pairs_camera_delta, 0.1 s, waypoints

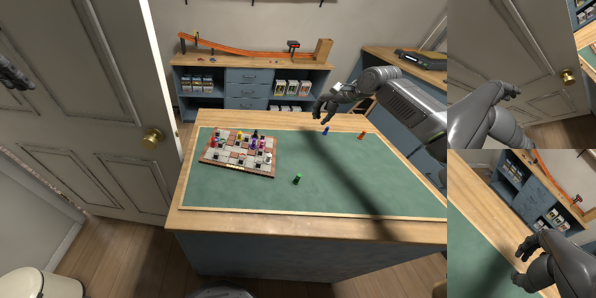R 386 -121 663, -2 71 70, -19 -69 70, 24, tips 15 27 124, 24 66 125, 6 66 125, -10 40 66, -21 39 60. L -374 -85 278, -1 71 70, 14 70 -70, 96, tips 15 12 123, 21 -106 124, 4 -106 125, -13 -107 122, -28 -104 102. Base. Camera 1329, 1 -71 -70

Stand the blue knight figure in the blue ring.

R: position x=+45 y=+4 z=+13 rotation rx=+0.1 ry=+0.5 rz=+0.3 grip=-1 thumb thumb_x=+0 thumb_y=+0 thumb_z=+0 index index_x=+0 index_y=+1 index_z=+0 middle middle_x=+0 middle_y=+1 middle_z=+0 ring ring_x=+0 ring_y=+0 ring_z=+0 little little_x=-1 little_y=+0 little_z=+0 | L: position x=+0 y=+0 z=+0 rotation rx=-0.2 ry=+0.0 rz=+0.1 | base forward=+0 left=+0 turn_left=+0.0
